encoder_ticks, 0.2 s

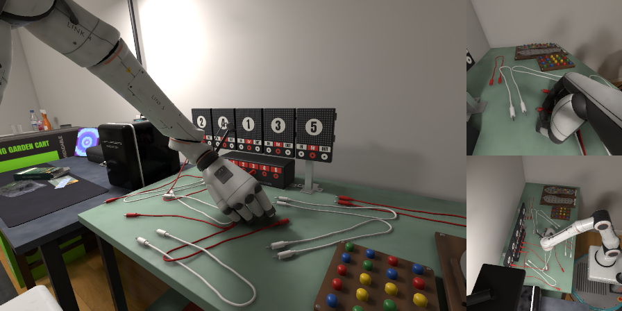R joints -10 19 115 -78 76 155, 599 -127 779, 49 -28 -83, -50 -86 -1, 0, tips 25 52 154, 26 78 156, 9 62 92, -14 57 82, -31 58 75. Torso joints 328. Base. Camera 125 -385 1097, 77 58 -28, 59 -81 -6
1938,2261,3362,1162,2915,3809,0,25,52,154,26,78,156,9,62,92,-14,57,82,-31,58,75,328,0,0,2048

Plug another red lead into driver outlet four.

1936,2254,3361,1161,2923,3803,0,27,68,146,29,63,148,9,63,89,-14,59,80,-30,59,73,328,0,0,2048
